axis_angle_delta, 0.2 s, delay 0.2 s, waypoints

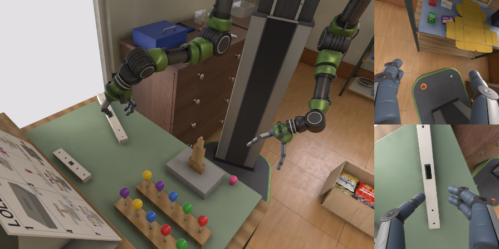R 412 -494 856, -18 -18 -97, -72 69 1, 43, tips 0 -31 145, 12 30 146, -12 30 147. L 254 83 705, 44 -33 -83, -38 -91 16, 126, tips 0 75 145, 12 -74 147, -12 -74 147. Base. Camera 1063 -89 1455, -74 -16 -65, -29 95 10

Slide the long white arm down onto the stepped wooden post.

right position: 1.1 -1.3 -0.7; rotation: -0.24 -0.60 -0.77 0.7; gripper: 4.3; thumb: 0.0 -0.1 0.0; index: 0.0 0.0 0.0; middle: 0.0 0.0 0.0
left position: 0.0 0.0 0.1; rotation: 0.54 -0.49 -0.69 0.3
base: 0.0 0.0 0.0
